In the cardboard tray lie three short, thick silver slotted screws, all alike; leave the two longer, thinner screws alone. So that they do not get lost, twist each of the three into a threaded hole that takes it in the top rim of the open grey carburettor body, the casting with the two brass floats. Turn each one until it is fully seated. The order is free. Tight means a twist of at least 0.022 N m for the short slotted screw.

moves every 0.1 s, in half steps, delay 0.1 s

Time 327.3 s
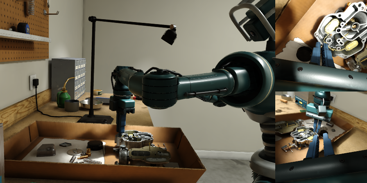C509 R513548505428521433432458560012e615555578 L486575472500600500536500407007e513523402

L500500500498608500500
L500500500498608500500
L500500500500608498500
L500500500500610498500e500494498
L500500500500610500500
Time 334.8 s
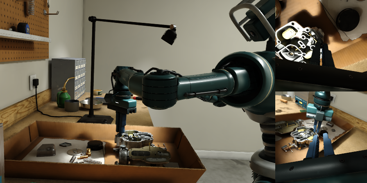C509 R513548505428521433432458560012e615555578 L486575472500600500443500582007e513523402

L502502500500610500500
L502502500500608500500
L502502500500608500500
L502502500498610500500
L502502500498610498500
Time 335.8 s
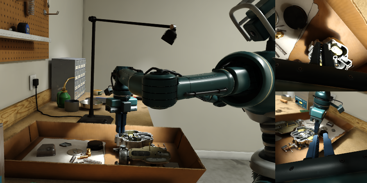C509 R513548505428521433432458560012e615555578 L486575473500600500586500551007e513523402

L500502498500492500506
L500502498500454500500e500494498
L500500500500412500500
L500498502500394500500
L500500502500392500500
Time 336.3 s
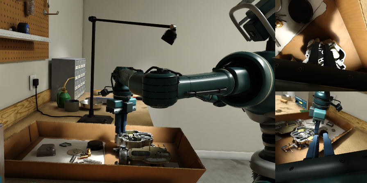C509 R513548505428521433432458560012e615555578 L486575472500600500555500584013e513522402

L500498500500392500500
L500498500500390500500
L500500500500390502500
L500500500500392502500
L500500500500392500500e500496498
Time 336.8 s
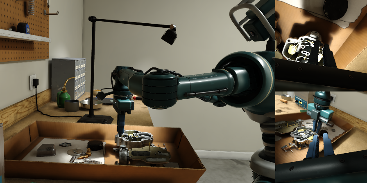C509 R513548505428521433432458560012e615555578 L486575472500600500456500590013e513523402

L500500500500390500500
L500500500500390500500
L500500500500392500500
L500500500500392500500
L500500500500392502500
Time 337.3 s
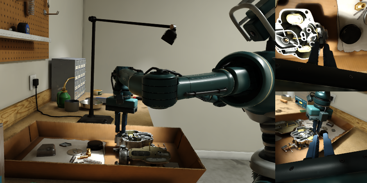C509 R513548505428521433432458560012e615555578 L486575472500600500400500507013e513523402

L500500500500392502500e500494498
L500500500502390500500
L500500500502390500500
L500502500500392500500
L500500502500392500500
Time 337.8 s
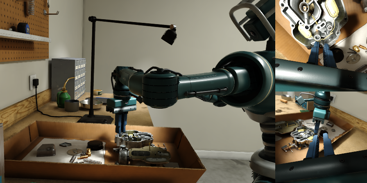C509 R513548505428521433432458560012e615555578 L486575472500600500444500417013e513523402

L500500500500392500500
L500500500500390500500
L500500500500390500500
L500500500500392502500
L500500500500392502500e500494498
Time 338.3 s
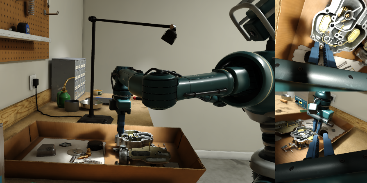C509 R513548505428521433432458560012e615555578 L486575472500600500543500410013e513523402

L500500500502392500500
L500500500502390500497
L500500500500390500497
L500500500500406500497
L500500500500484500497
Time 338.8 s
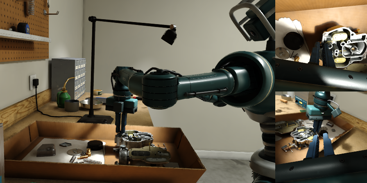C509 R513548505428521433432458560012e615555578 L486575472500600500599500490008e513523402

L500500500500566500500
L500500500500602500500
L500500500500608500500
L500500500500610500500
L500500500500610500500e498492502
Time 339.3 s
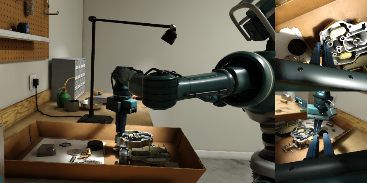C509 R513548505428521433432458560012e615555578 L486575472500600500572500430007e513523402

L500500500500608500500
L500500500500608500500
L500500500498610500500
L500500500498610500500
L500500500500608498500
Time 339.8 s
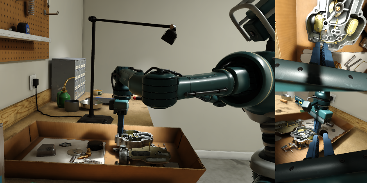C509 R513548505428521433432458560012e615555578 L486575472500600500475500403007e513523402

L500500500500608498500
L500500500500608500500
L500500500500610500500
L500500500500610500500
L500500500500608500500e500494498
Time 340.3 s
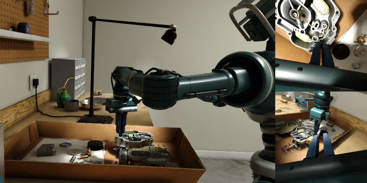C509 R513548505428521433432458560012e615555578 L486575472500600500404500472007e513523402

L500500500500608500500
L500500500498610500500
L500500500498610500500
L500500500500608500500
L500500500500608500500
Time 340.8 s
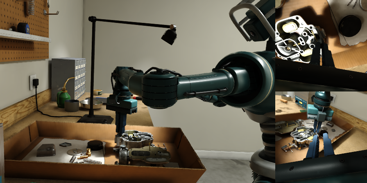C509 R513548505428521433432458560012e615555578 L486575472500600500428500569007e513523402

L500500500500608500500
L500500500500608500500
L500500500500610500500e500494498
L500500500498610500500
L500500500498608500500
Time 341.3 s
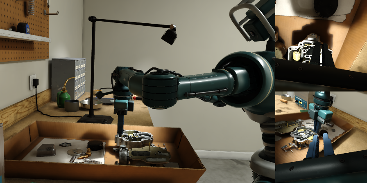C509 R513548505428521433432458560012e615555578 L486575472500600500523500597007e513522402

L500500500500608498500
L500500500500602498500
L500500500500562500500
L500500500500522500500
hold
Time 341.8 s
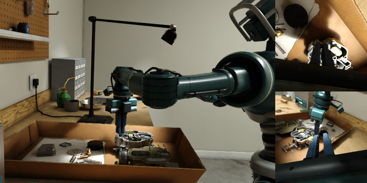C509 R513548505428521433432458560012e615555578 L486576472500600500586500552007e513523402

hold
L500500500500452500506
L500500500500406502500
L500500500500392502500
L500500500500392500500e500496498
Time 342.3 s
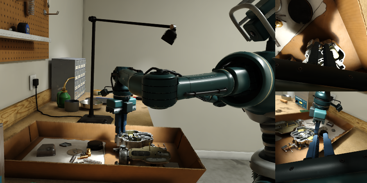C509 R513548505428521433432458560012e615555578 L486576472500600500555500584013e513523402

L500500500500392500500
L500500500500390500500
L502500500500392500500
L500500500500392500500
L500500500500392502500
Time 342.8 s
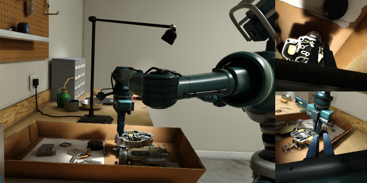C509 R513548505428521433432458560012e615555578 L486575472500600500456500590013e513523402

L500500500500390502500
L500500500500390500500e500496498
L500500500502392500500
L498500500502392500500
L500500498500392500500
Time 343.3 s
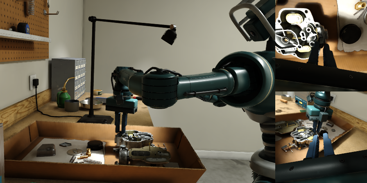C509 R513548505428521433432458560012e615555578 L486576472500600500400500507013e513523402

L500500500500390500500
L500500500500390500500
L500500500500392500500e500496498
L500500500500392500500
L500500500500390500500
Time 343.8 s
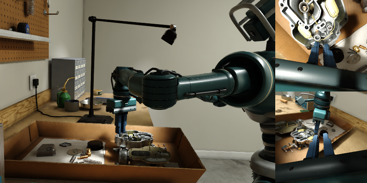C509 R513548505428521433432458560012e615555578 L486575472500600500443500418013e513523402

L500500500500390500500
L500500500500392502500
L500500500500392502500
L500500500502390500500
L500500500502392500500e500494498
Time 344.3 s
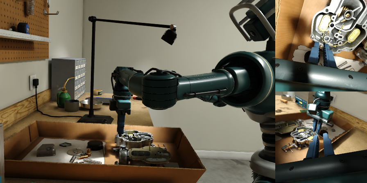C509 R513548505428521433432458560012e615555578 L486575472500600500543500410013e513523402

L500500500500392500500
L500498500500390500497
L500500500500390500500
L500500500500406502497
L500500500500484500500
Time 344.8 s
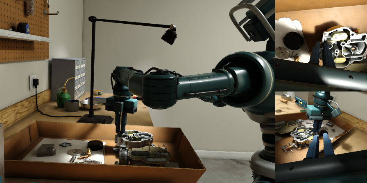C509 R513548505428521433432458560012e615555578 L486575472500600500599500490007e513523402

L500502500500566500500
L500502500500602500500
L500502500500608500500
L500502500500610498500e500494498
L500502500500610498500
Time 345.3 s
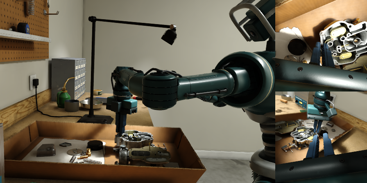C509 R513548505428521433432458560012e615555578 L486575472500600500572500430007e513523402

L500502500498610500500
L500502500498608500500
L500502500500608500500
L500500500500610498500
L500500500500610498500
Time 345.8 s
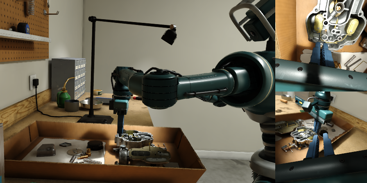C509 R513548505428521433432458560012e615555578 L486575472500600500476500403007e513523402

L500502500500608500500
L500502500500608500500
L500502500498610500500e498494502
L500502500498610500500
L500500500500608500500
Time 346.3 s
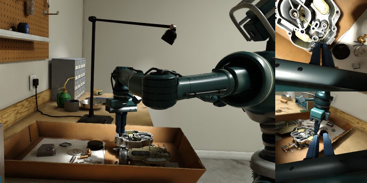C509 R513548505428521433432458560012e615555578 L486576473500600500404500472007e513522402

L500500498500608500500
L500502500500610500500
L500500500498610500500
L500500500498608500500
L500500500500608500500
